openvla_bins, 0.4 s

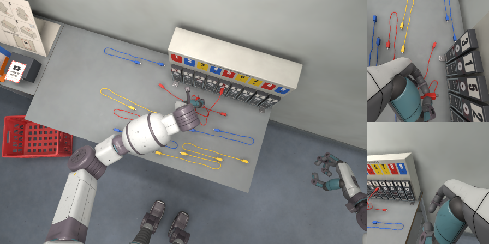R 507 182 1002, -56 -5 83, 38 -90 20, 13, tips 24 34 133, 26 82 135, 9 54 93. L 64 -91 1175, 64 -26 72, 74 -3 -67, 0, tips 25 -42 133, 28 -69 136, 9 -56 79. Base. Camera 1286, -1 -15 -99

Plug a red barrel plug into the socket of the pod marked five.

128 128 128 128 128 128 29 128 128 128 128 128 128 128 128 128 124 92 137 125 132 113 0 128 128 128 128 128 128 128 128 128 128 128 128
